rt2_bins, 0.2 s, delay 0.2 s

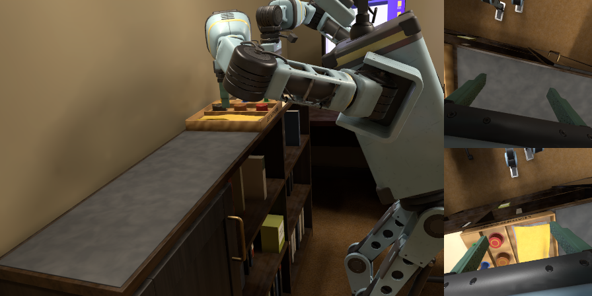R 397 -122 169, 0 0 -100, -1 100 0, 110. L 425 212 172, 0 -1 -100, -1 100 -1, 110. Base. Camera 0 1297 429, 38 -87 -33, -92 -37 -10

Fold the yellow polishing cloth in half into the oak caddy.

0 128 128 128 128 128 128 0 128 128 128 128 128 128 0 99 128 128
